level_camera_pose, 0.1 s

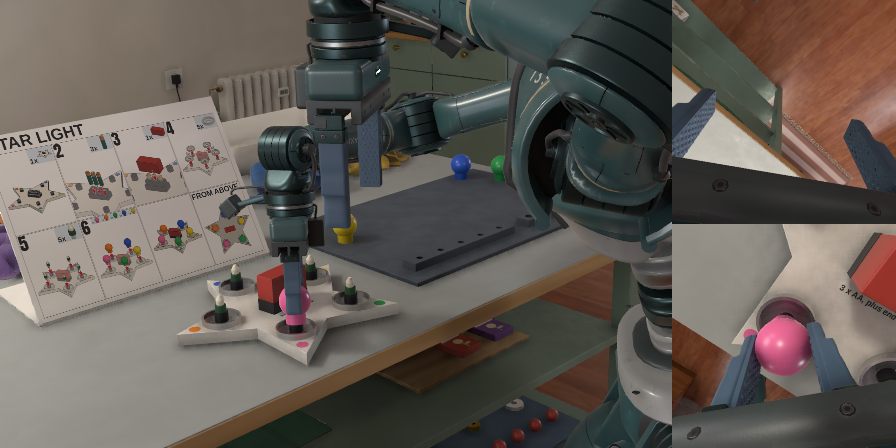R -81 499 1155, 0 99 -17, 2 17 99, 40. L 5 234 777, 0 100 0, -26 0 -97, 110. Base. Camera 562, -2 32 95, 100 5 0
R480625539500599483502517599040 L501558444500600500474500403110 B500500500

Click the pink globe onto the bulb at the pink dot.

R480625538500599486502514599030
